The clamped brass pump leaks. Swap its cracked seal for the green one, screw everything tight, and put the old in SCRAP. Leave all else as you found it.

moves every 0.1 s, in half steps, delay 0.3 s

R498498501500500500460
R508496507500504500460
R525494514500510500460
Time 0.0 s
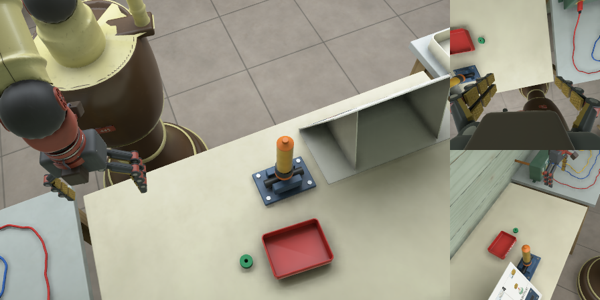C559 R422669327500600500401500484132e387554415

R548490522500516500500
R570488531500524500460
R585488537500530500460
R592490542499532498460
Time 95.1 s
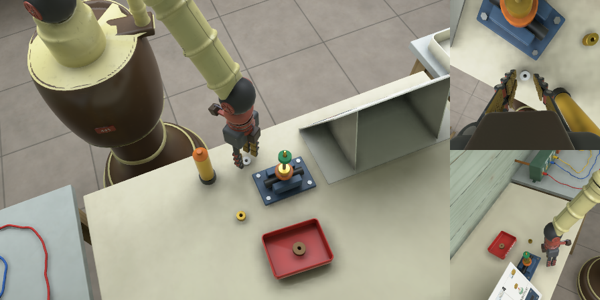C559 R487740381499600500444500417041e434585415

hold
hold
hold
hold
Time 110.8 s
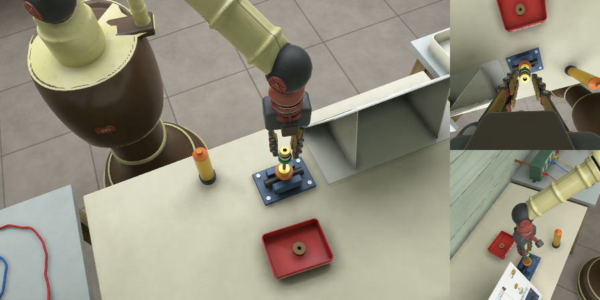C559 R513701364500600500402500481033e436580414

R499498502500392500500
R498496501500390500500
R498496501498390499500
R498498501498390499500
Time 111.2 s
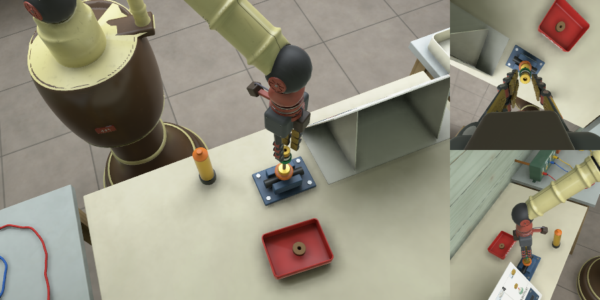C559 R513701364500600500447500415033e436580414

R497498503499390502500
R498498501499392502500
R498498501500392500500
R498498501500390500500
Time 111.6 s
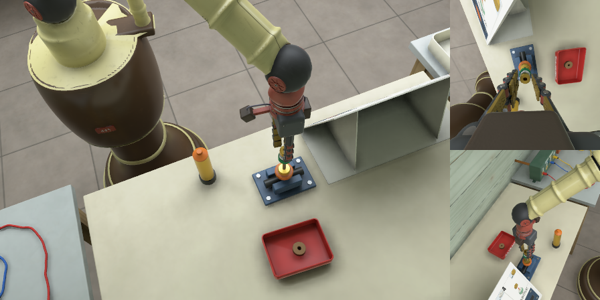C559 R513701364500600500528500404033e436580414

R498498501500390500500
R497498503500390500500
R497498503500392500500
R498498501500392500486
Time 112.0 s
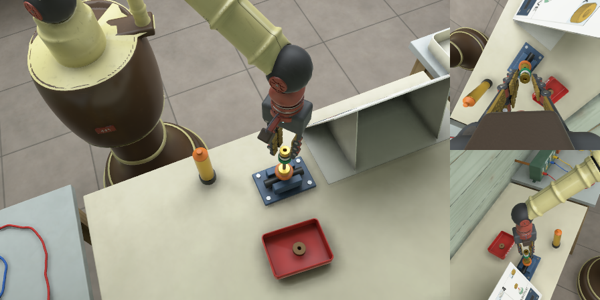C559 R513701364500600500585500447033e436580414

R498498501500390500500
R498498501500398500500
R498496501500436500500
hold
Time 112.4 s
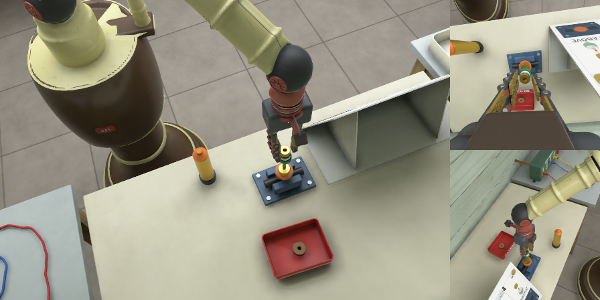C559 R513701364500600500593500537033e436580414

hold
hold
R498498501499500498493
R498498501499500498504
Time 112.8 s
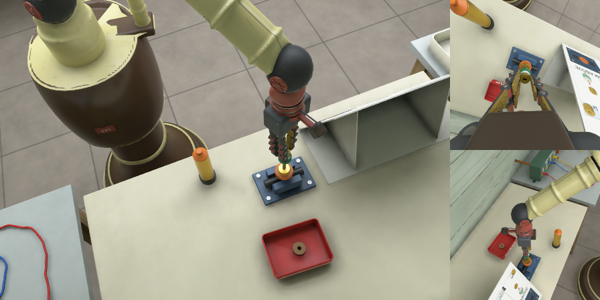C559 R513701364499600500572500569024e436580414

R498498501500500500500
hold
hold
R498498501500546500500
